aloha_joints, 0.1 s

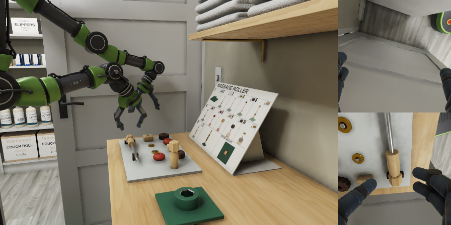R joints -17 -15 115 -8 -58 -142, 439 -83 118, 7 30 -95, -98 22 0, 50, tips 0 -34 145, 12 33 147, -12 33 147. L joints 2 48 28 -1 -116 -2, 637 242 107, 0 0 -100, -100 0 0, 126, tips 0 75 145, 12 -74 147, -12 -74 147. Torso joints 816. Base. Camera 141 -995 378, 45 87 -22, 89 -46 -1
[0.033, 0.836, 0.483, -0.024, -2.016, -0.037, 1.00, 0.000, 0.075, 0.145, 0.012, -0.074, 0.147, -0.012, -0.074, 0.147, -0.305, -0.256, 2.011, -0.138, -1.011, -2.472, 0.40, 0.000, -0.034, 0.145, 0.012, 0.033, 0.147, -0.012, 0.033, 0.147, 0.816, 0.000, 0.000, 0.000]

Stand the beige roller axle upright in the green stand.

[0.033, 0.835, 0.483, -0.024, -2.016, -0.037, 1.00, 0.000, 0.075, 0.145, 0.012, -0.074, 0.147, -0.012, -0.074, 0.147, -0.334, -0.239, 1.893, -0.173, -0.914, -2.419, 0.34, 0.000, -0.031, 0.145, 0.012, 0.030, 0.147, -0.012, 0.030, 0.147, 0.816, 0.000, 0.000, 0.000]
